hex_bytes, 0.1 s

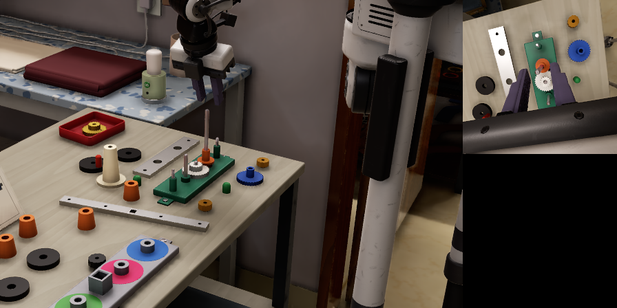R -21 545 1421, 16 93 33, 89 1 -46, 28. Base. Camera 716, 2 43 90, 100 -4 0

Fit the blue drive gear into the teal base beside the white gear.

81E89980880575F800BE7800800800
